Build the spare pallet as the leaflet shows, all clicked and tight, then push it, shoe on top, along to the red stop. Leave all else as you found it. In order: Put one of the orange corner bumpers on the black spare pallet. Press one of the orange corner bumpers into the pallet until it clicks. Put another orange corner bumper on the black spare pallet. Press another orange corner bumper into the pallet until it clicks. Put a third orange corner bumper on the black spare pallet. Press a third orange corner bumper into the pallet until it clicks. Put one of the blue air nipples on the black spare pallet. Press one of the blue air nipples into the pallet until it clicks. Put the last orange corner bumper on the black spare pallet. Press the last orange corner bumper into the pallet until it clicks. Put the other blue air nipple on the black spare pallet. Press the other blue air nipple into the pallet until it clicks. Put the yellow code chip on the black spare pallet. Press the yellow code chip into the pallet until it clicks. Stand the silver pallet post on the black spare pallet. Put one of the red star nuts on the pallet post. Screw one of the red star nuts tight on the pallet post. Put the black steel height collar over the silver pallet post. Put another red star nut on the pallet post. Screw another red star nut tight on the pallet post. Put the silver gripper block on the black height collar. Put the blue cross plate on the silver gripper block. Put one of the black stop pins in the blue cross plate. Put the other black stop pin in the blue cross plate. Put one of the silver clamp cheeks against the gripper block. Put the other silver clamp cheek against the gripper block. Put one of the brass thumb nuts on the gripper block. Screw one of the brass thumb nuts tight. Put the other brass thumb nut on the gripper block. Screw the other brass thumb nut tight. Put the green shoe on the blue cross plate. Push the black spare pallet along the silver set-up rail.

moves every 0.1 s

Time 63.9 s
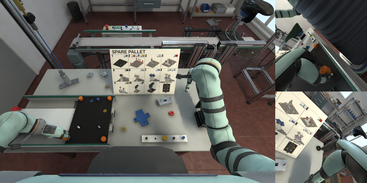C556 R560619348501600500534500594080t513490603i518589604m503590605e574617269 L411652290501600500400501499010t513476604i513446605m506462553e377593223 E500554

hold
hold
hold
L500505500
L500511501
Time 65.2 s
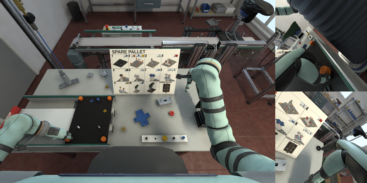C556 R560619348500600500534500594080t513490603i518589604m503590605e574617269 L411657290500600500400500499010t513477604i513446605m506462553e380597224 E500554

L500504500t500491498i501509498
Lt501497499i501503499
Lt501501500i500499500
Lt500501500i500499500
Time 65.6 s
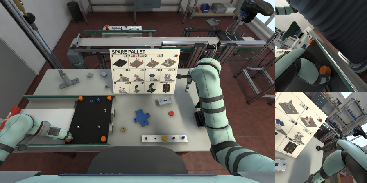C556 R560619348500600500534500594080t513490603i518589604m503590605e574617269 L410659290500600500400500499012t513478604i513445605m506462553e380597224 E500554

Lt500502500i500498500
L501499499t500502500i500498500
L501499499t500506500i500494500m500500501
Lt500506500i500493500m500501505
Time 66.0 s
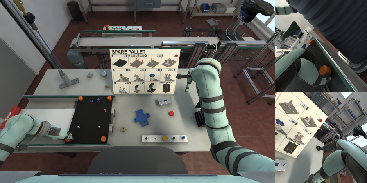C556 R560619348501600500534500594080t513490603i518589604m503590605e574617269 L411659290500600500400500499016t513480604i513442605m506462553e380598224 E500554

Lm500502506
Lm500501506
Lm500500505
hold
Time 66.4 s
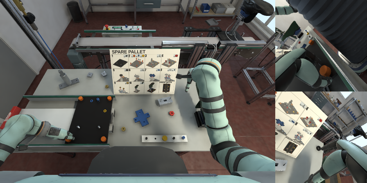C556 R560619348500600500534500594080t513490603i518589604m503590605e574617269 L411659290500600500400500499022t513485604i513436605m506464560e380598224 E500554

hold
Lm500500501
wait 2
L501493499
L501488499
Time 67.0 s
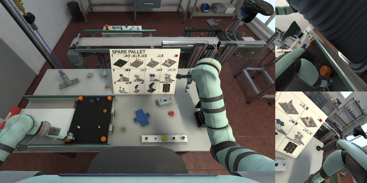C556 R560619348500600500534500594080t513490603i518589604m503590605e574617269 L411658290500600500400500499023t513485604i513436605m506464562e380597224 E500554

L501487499
L501488499
hold
L501497499
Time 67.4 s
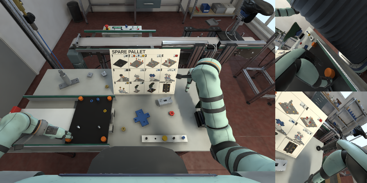C556 R560619348500600500534500594080t513490603i518589604m503590605e574617269 L411654290500600500400500499023t513485604i513436605m506464562e378595223 E500554

Lt500497500i500503500
Lt500495500i500505500
Li500505500
Lt500496500i500505500
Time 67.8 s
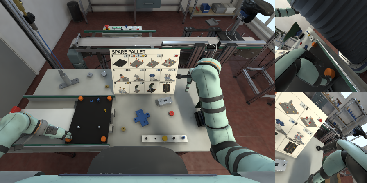C556 R560619348500600500534500594080t513490603i518589604m503590605e574617269 L411654290500600500400500499016t513481604i513441605m506464562e378595223 E500554

Lt500496500i500505500
Lt500496500i500505500
Lt500496500i500505500
Lt499496500i500506500
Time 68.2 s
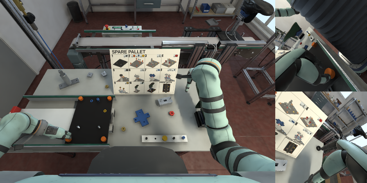C556 R560619348500600500534500594080t513490603i518589604m503590605e574617269 L411654290500600500400500499009t513477604i513446606m506464562e378595223 E500554

Lt500496500i501506500
Lt500496500i501505500
Lt500496500
Lt500496500
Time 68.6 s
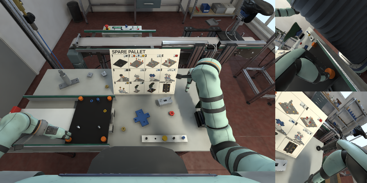C556 R560619348500600500534500594080t513490603i518589604m503590605e574617269 L411654290500600500400500499002t513472605i514452606m506464562e378595223 E500554

Lt500497499i500504499
Lt500497499i500505499m500500498
L501499500t500499500i500501500m500500501
L501502500t500497499i500502499m500500499
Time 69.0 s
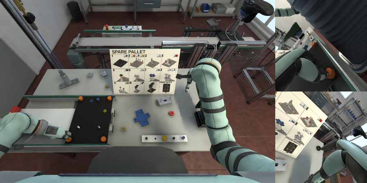C556 R560619348500600500534500594080t513490603i518589604m503590605e574617269 L411654290500600500400500499000t513469604i514455605m506464562e378595223 E500554

L500506499t500500501i500497501m500500501
L500506499
L500506499
Li499495501
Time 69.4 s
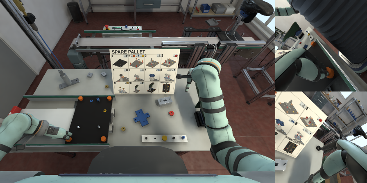C556 R560619348500600500534500594080t513490603i518589604m503590605e574617269 L410656291500600500400500499000t513468604i514456605m506464562e378596224 E500554

L500506499t499502501
Li499494501
Li499494501
hold
Ri499500500m500494500 Li499494501
Ri497500500m500472495 Lt499504501
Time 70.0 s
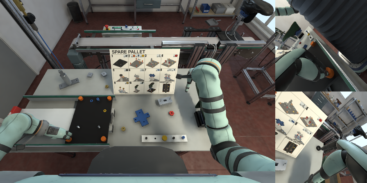C556 R560619348500600500534500594080t513490603i518589604m503589605e574617269 L410656291500600500400500499000t513467604i513451605m506464562e378596224 E500554

Ri496500500m501453477 Li499499501
Ri496500500m502456463 Li500503500
Rm503475466 Lt498504501
hold
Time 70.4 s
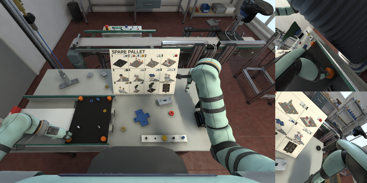C556 R560619348500600500534500594061t513490603i513588604m505538572e574617269 L410656290499600500400499499000t513468604i513451606m506464562e378596224 E500554

Rm500498493
Rm500499495
R499500498t500502501i500497501 L500505500t498505501
R499504486500499500500t500508501i500492501 L500500500
